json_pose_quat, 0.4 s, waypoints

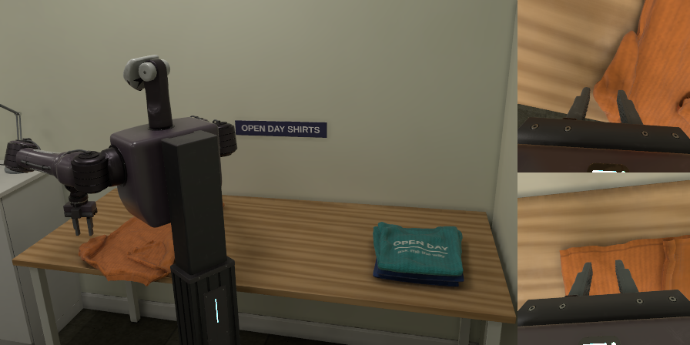R 689 -337 116, 17 -24 -96, -82 -58 0, 35. L 530 129 83, 1 0 -100, -71 -71 0, 42. Base. Camera -1330 717 938, 74 -58 -33, -63 -78 -5
{"right": {"position": [0.689, -0.337, 0.116], "rotation": [0.070, 0.878, -0.455, 0.131], "gripper": 0.035}, "left": {"position": [0.530, 0.129, 0.083], "rotation": [0.000, -0.924, 0.381, -0.004], "gripper": 0.042}, "base": [0.000, 0.000, 0.000]}

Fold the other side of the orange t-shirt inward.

{"right": {"rotation": [0.068, 0.879, -0.453, 0.131]}, "left": {"position": [0.505, 0.111, 0.083]}, "base": [0.024, 0.017, 0.000]}
